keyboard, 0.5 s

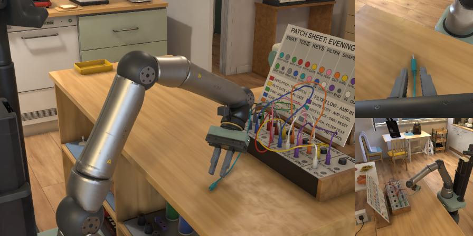R 109 639 1145, -33 70 -63, -89 0 46, 21. Base. Camera 677, 0 39 92, 100 0 0

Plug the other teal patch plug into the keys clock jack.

> a9 f22 s16
